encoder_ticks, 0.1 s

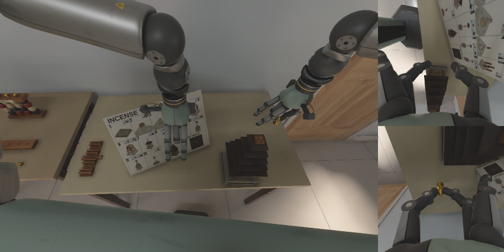R joints 118 51 -120 107 -75 16 45, 515 -297 279, 1 5 -100, -15 99 5, 7, tips 0 -14 145, 23 84 143, 0 10 146, -23 78 145. L joints 118 23 -107 124 -71 18 15, 405 68 304, 0 0 -100, 100 8 0, 39, tips 0 30 145, 23 -102 129, 0 -27 146, -23 -98 133. Torso joints 805. Base. Camera 127 5 741, 57 5 -82, 9 -100 0
3393,2628,680,3263,1194,2224,2558,7,0,-14,145,23,84,143,0,10,146,-23,78,145,3394,2312,831,3461,1242,2258,2214,39,0,30,145,23,-102,129,0,-27,146,-23,-98,133,805,0,0,2048

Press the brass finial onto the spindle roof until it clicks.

3471,2624,671,3377,1200,2265,2611,0,0,-2,139,23,88,140,0,-8,137,-23,77,145,3392,2312,830,3462,1242,2255,2215,39,0,29,145,23,-103,128,0,-28,146,-23,-102,129,806,0,0,2048
